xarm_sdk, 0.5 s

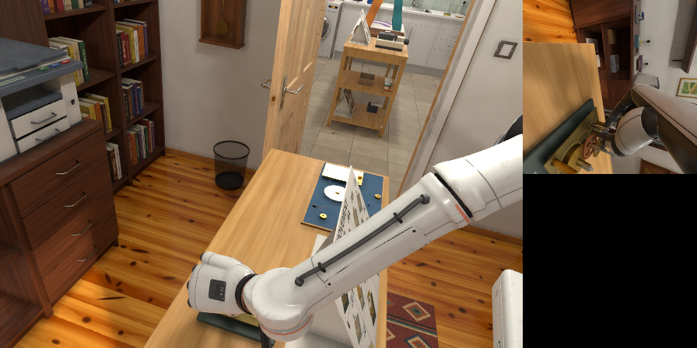R 706 226 887, 19 -71 -68, 93 36 -10, 6, tips 21 46 177, 22 83 178, 9 64 89, -14 61 80, -31 59 72. Base. Camera 445 685 1537, 35 -77 -54, -87 -47 10
arm.set_servo_cartesian([705.7, 226.0, 887.3, -171.4, 46.4, 117.2])
arm.set_gripper_position(40)
arm.move_thumb(21.1, 45.8, 176.5)
arm.move_index(22.3, 82.7, 178.4)
arm.move_middle(9.2, 64.3, 89.4)
arm.move_ring(-14.3, 61.2, 79.8)
arm.move_little(-30.9, 59.0, 72.2)
base.move(0.0, 0.0, 0.0)

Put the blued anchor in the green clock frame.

arm.set_servo_cartesian([706.2, 226.1, 911.4, -171.4, 46.4, 117.2])
arm.set_gripper_position(28)
arm.move_thumb(21.2, 48.4, 176.5)
arm.move_index(22.3, 85.2, 178.5)
arm.move_middle(8.8, 63.4, 97.3)
arm.move_ring(-13.4, 57.1, 86.5)
arm.move_little(-31.2, 57.9, 78.3)
